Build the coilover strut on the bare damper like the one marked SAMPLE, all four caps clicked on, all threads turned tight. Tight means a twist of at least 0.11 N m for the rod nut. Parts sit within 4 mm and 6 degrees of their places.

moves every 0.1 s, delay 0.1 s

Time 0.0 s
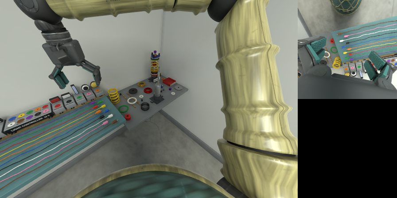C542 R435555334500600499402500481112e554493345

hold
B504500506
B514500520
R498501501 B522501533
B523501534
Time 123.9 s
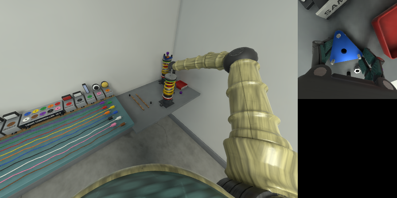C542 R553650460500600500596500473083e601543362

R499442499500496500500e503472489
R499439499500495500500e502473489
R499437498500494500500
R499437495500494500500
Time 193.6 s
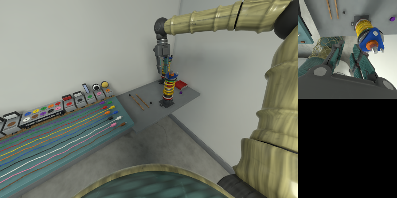C542 R521576402510595471595500531027e605504340

R491513502498490499500
R491515502497488499500
R488523504496484498500
R484533506495478496500
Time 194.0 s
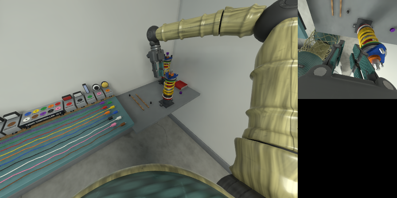C542 R516583403517593469588500548027e597508346

R483540506495473495500
R483544505495470494500
R485545505495470493500
R486545505496471493500
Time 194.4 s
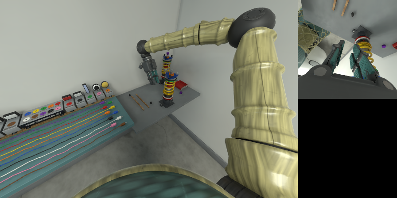C542 R509600406535589472562500578027e583515356

R486545505497471493500
R487544504498472493500
R490540503499477494500e477518511
R494534503500485496500
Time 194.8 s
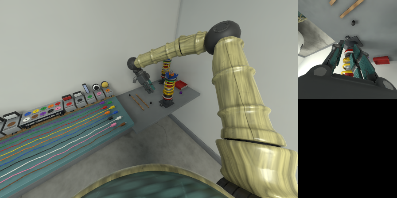C542 R504620408554583487523501597027e568523363

R497527502501492498500
R499520500
R499512499
R500505499500500501500
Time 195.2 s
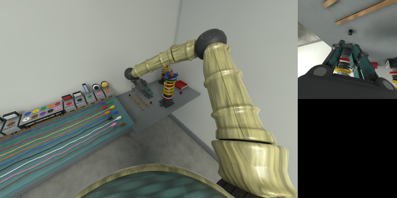C542 R502633409559580495508500600027e563529366

hold
hold
R499499500
R503505500
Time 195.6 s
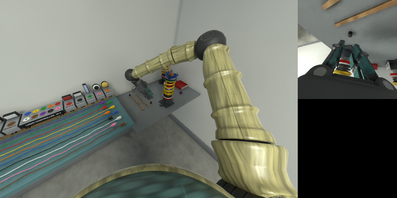C542 R502634409559581495508500600027e563530366

R510515499
R513523498
R511527499
R507524500
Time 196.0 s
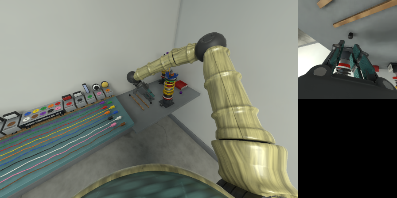C542 R505640408558581495508500600027e565532367

R503517499
R500509500
hold
hold
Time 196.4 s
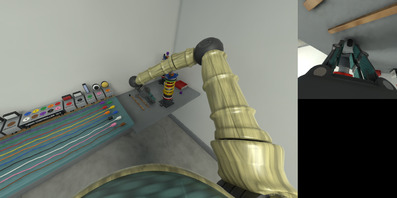C542 R507648408559581495508500600027e565536369

hold
R500500499500500500473
hold
R500500500
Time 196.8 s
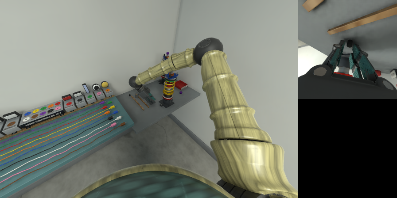C542 R507648408559581495508500600025e565536369

hold
R500497500
R500486501500499500500
R500473503500497500500
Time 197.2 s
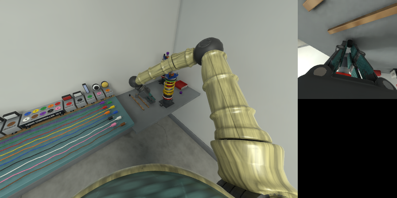C542 R507647408559581495507500600014e565536369

R500462510500489500500
R501457518500480499500
R501458525500474499500
R502461528500471499500
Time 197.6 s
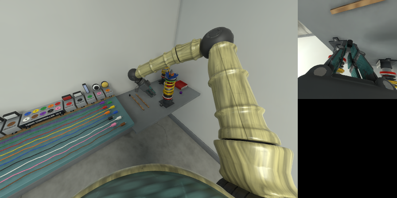C542 R507633413558581505491500600014e568527365

R503462527500469500500
R505461524500469500500e529481485
R507460521501470500500e534483484
R508461518501471500500e537484482
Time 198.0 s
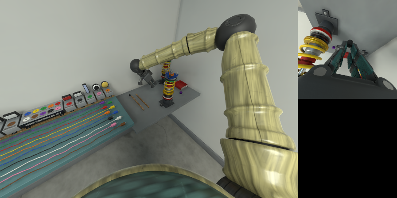C542 R509616425550581530447501585014e577518359

R509467512500475499500e534488483
R509473507500481499500
R506482504500487500500
R504487503500490500500
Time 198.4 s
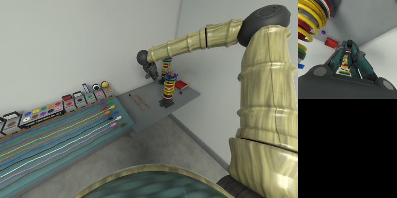C542 R513600431534581548418500557014e592512352

R506483502500488500500
R510475501500483500500
R515466498500476500500
R518462495500471500500
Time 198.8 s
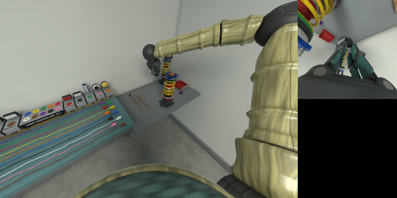C542 R516593432524581554409500541014e602510346

R519461491500470500500e557510469
R520461488500469500500
R520463485499470500500
R519465483499471499500
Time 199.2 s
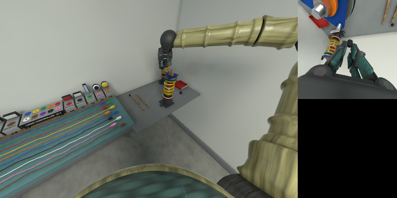C542 R525574427494581559400500491014e626514332

R515473485500475499500
R512484488500480500500
R507502493499488500500
R503517497499495500500
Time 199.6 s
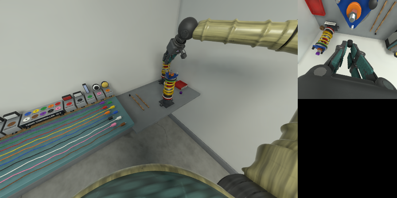C542 R531564421475581554410500457014e643521321

R500520500500498500500
R500516500
R500509499
hold
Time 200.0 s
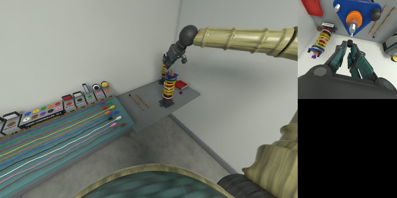C542 R532572421473581552411500455014e645525321

hold
hold
R500504500
R500509500
R499509500
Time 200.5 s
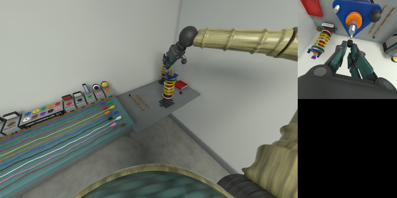C542 R532572421473581552411500455014e645525321

R499506499
R499503499
hold
hold
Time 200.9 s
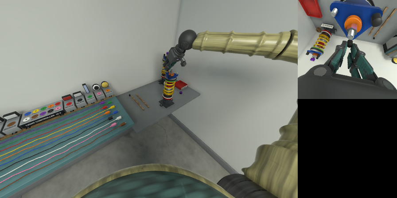C542 R532576421473581553411500455014e646526322

R500502500
R500502501
hold
R499502500
hold
R499501499
hold
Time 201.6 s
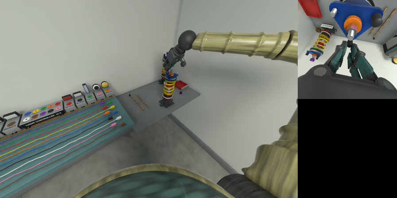C542 R532576421473581552411500455014e645526322

R500499498
R501499499
hold
hold
